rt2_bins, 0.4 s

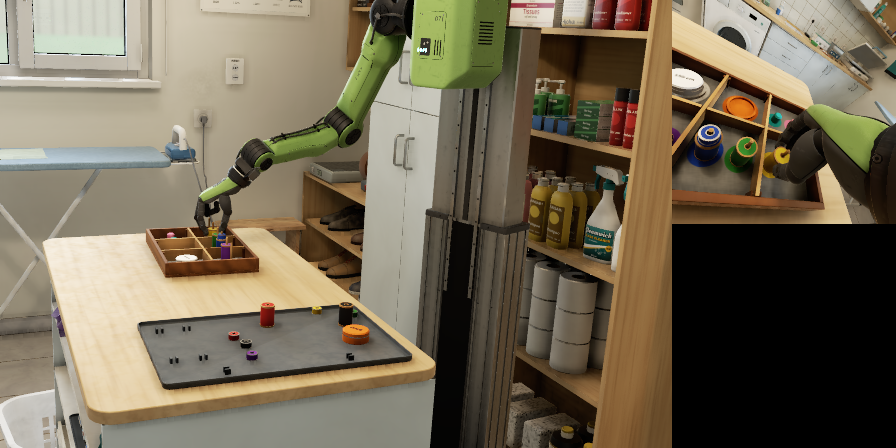R 447 -409 47, 3 0 -100, 75 -66 2, 19, tips 14 28 125, 25 62 126, 6 60 126, -10 43 56. Base. Camera 1658 1249 574, -69 -69 -24, -72 70 5

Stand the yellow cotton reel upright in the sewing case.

0 128 127 129 127 128 128 208 125 117 130 130 137 131 128 131 129 128 128 128 128 128 128
